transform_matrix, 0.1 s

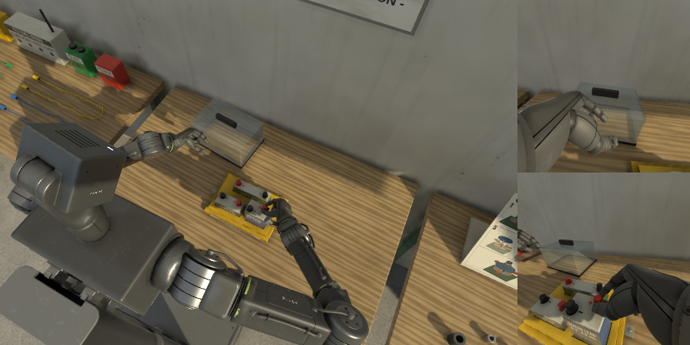R 410 -197 130, -1 71 -70, 100 2 0, 4, tips 13 28 105, 13 53 106, 5 37 56, -9 35 49, -18 34 45. L 510 92 167, 25 -65 -72, -93 -36 0, 16, tips 13 -19 105, 13 -59 106, 5 -37 62, -8 -34 55, -18 -33 50. Base. Camera -30 -397 1187, 45 23 -86, 46 -89 0
right matrix: -0.013 1.000 -0.012 0.410 0.702 0.018 0.712 -0.197 0.712 0.001 -0.703 0.130; gripper: 0.004; thumb: 0.013 0.028 0.105; index: 0.013 0.053 0.106; middle: 0.005 0.037 0.056; ring: -0.009 0.035 0.049; little: -0.018 0.034 0.045
left matrix: 0.259 -0.934 0.246 0.510 -0.671 -0.357 -0.649 0.092 0.694 0.003 -0.720 0.167; gripper: 0.016; thumb: 0.013 -0.019 0.105; index: 0.013 -0.059 0.106; middle: 0.005 -0.037 0.062; ring: -0.008 -0.034 0.055; little: -0.018 -0.033 0.050
base: 0.000 0.000 0.000

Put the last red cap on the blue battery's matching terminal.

right matrix: -0.013 1.000 -0.012 0.410 0.703 0.018 0.711 -0.197 0.712 0.001 -0.703 0.130; gripper: 0.006; thumb: 0.013 0.026 0.105; index: 0.012 0.054 0.106; little: -0.018 0.033 0.046
left matrix: 0.258 -0.934 0.247 0.510 -0.672 -0.357 -0.649 0.092 0.694 0.002 -0.720 0.167; thumb: 0.013 -0.020 0.105; middle: 0.005 -0.037 0.061; little: -0.017 -0.033 0.050
